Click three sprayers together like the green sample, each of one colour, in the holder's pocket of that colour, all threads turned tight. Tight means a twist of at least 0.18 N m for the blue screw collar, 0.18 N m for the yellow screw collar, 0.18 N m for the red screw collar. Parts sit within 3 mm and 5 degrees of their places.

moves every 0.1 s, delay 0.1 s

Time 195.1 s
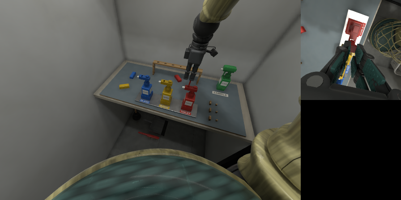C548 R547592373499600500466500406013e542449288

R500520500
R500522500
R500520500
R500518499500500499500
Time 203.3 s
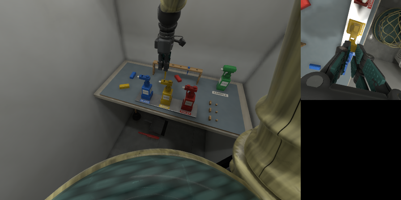C548 R515587385500600501465501406013e521454292

hold
hold
hold
R500504500
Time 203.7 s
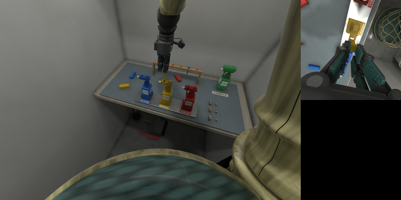C548 R514588385499600501465501406013e521454293

R499507499500499500500
R499508499
R499507500
R500504500
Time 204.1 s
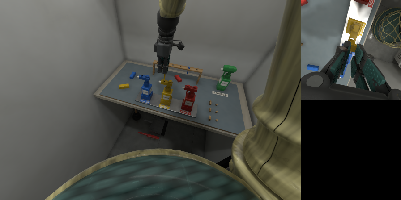C548 R514590385499600501465500406013e521454294

hold
hold
hold
R499501500
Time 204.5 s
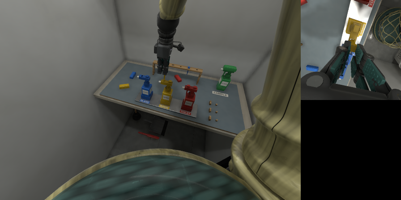C548 R514591385499600501465500406013e521455295

R499509500
R500517500
R500521500
R500522500
